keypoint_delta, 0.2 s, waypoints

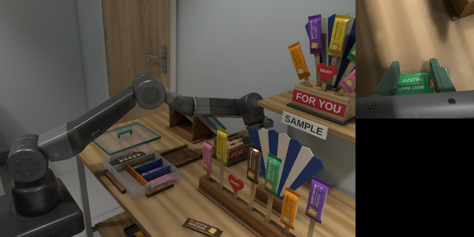R 314 594 924, 24 84 -49, -92 4 -39, 45. Base. Camera 628, 0 41 91, 100 -1 0

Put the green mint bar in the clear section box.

R469486492516496508495518528 B500500500
